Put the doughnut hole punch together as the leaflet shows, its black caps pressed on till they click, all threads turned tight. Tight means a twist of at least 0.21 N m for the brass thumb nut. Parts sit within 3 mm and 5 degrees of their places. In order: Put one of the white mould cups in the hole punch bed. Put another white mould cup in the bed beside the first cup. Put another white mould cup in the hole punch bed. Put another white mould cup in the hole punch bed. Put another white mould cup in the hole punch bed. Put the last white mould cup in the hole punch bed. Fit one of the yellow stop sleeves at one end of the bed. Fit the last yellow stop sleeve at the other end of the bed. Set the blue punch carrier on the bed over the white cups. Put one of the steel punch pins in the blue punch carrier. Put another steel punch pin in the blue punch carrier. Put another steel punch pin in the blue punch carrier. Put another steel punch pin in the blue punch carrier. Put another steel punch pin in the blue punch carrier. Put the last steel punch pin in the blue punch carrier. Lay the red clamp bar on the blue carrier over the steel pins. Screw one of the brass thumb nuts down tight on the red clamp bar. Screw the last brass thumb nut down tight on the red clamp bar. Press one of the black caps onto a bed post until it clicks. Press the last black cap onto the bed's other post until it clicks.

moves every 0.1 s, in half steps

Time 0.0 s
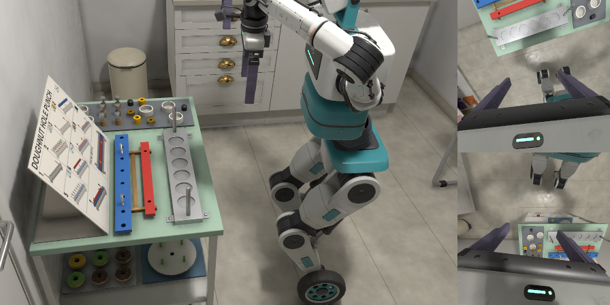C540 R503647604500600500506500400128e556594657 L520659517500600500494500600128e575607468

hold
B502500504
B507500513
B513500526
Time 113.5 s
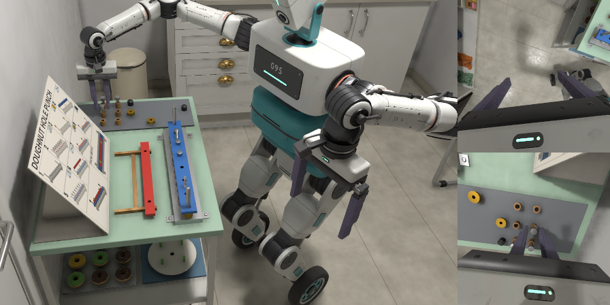C540 R397728584500600500402500480030e453647633 L557667410500600500438500578128e619624444

hold
hold
hold
hold
hold
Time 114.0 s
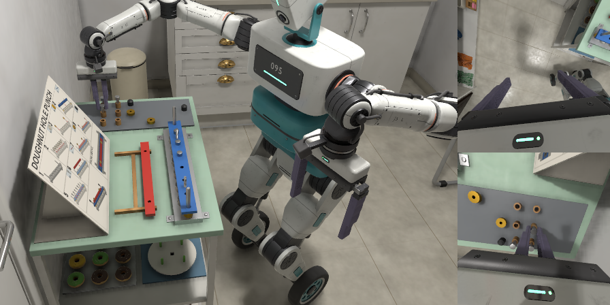C540 R397728584500600500402500480017e453647633 L557667410500600500438500578128e619624444

R500474500
R503450497
R524450476
R547464454e504480500
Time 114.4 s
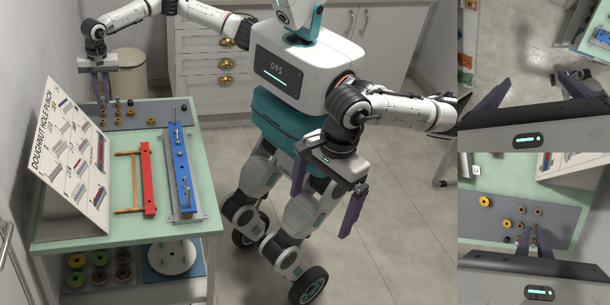C540 R401719581500600500402500480017e454645634 L557667410500600500438500578128e619624444

R564476438e502480495
R573486429e499484487
R576492425e497482479
R577492425
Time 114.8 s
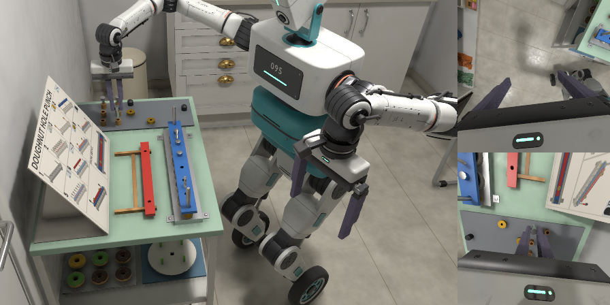C540 R417716565499600501402500480017e453641631 L557667410500600500438500578128e619624444

R577492425
R577490423
R576492425
R576492425e494478448
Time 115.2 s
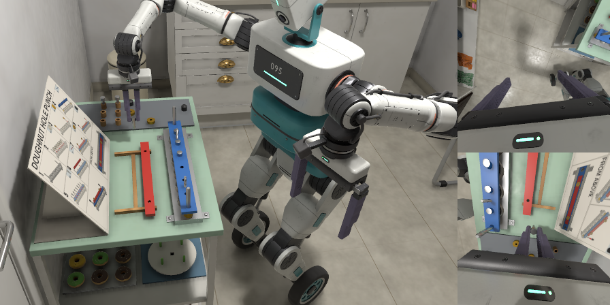C540 R434714548500600501402500480017e452637622 L557667410500600500438500578128e619624444

R576492425e497472442
R577490425
R576492425
R576492425
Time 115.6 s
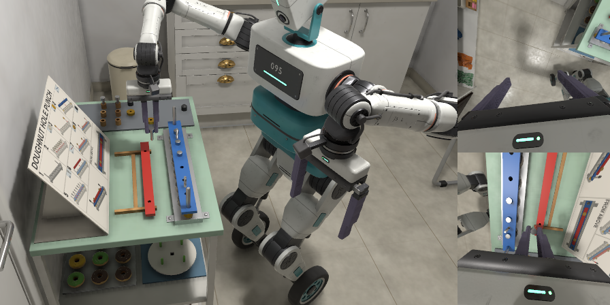C540 R452712531500600501402500480017e451632607 L557667410500600500438500578128e619624444

R576492425
R576492425e514482421
R571492430e518482425
R565492435e519488432
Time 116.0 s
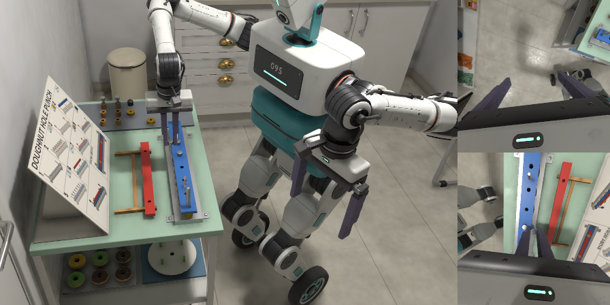C540 R468710515500600501402500480017e454628589 L557667410500600500438500578128e619624444

R553498447e518496443
R539504460e514500458
R523512478e506504475
R509516491
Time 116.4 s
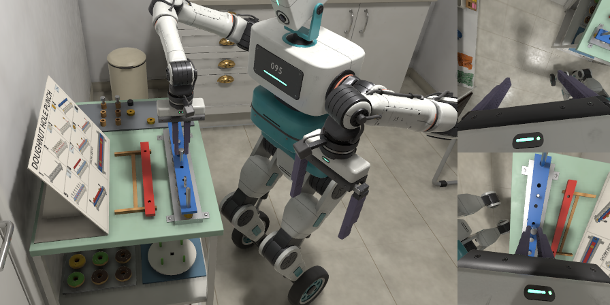C540 R476712508500600500402500480017e458628579 L557667410500600500438500578128e619624444

R503516497
R499510498
R498504501
hold
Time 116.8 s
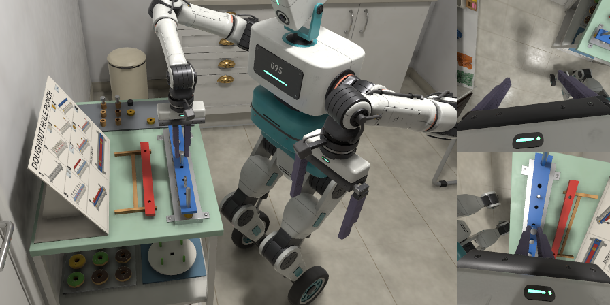C540 R476714508500600500402500480017e457629578 L557667410500600500438500578128e619624444

hold
hold
R500500500
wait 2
R500508500
R500514500
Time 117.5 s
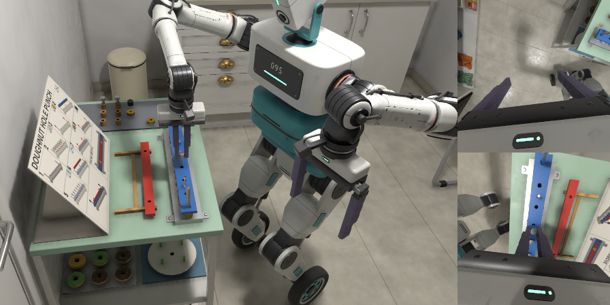C540 R476715508500600500402500480017e457629578 L557667410500600500438500578128e619624444

R500516500
R500516500
R500522500
R500532500
